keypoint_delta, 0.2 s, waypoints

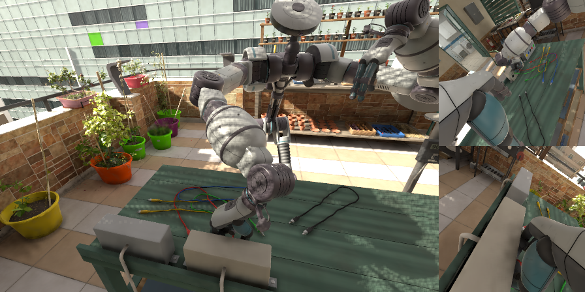R 14 525 374, 11 99 -7, -93 12 35, 0, tips 21 47 132, 27 71 136, 9 56 78. L 489 175 692, 1 100 0, 76 -1 64, 119, tips 22 14 152, 30 -130 154, 6 -130 154. Base. Camera 568, -2 47 88, 100 4 0

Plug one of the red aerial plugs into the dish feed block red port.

R500500502500500502500500502t507521487i505476485m500500500 L500501497500501501500501501 B500500500
